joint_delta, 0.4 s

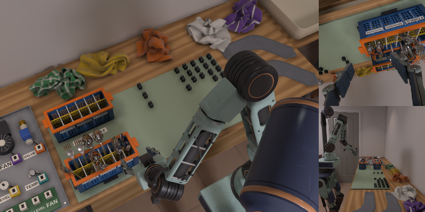R joints -9 23 74 139 -80 65 139, 293 291 1075, 67 0 -74, 1 100 0, 84. Torso joints 432. Base. Camera -107 456 2134, 44 -27 -86, -49 -87 2

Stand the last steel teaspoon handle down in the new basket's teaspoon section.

R658394684479637476396506 B500500500
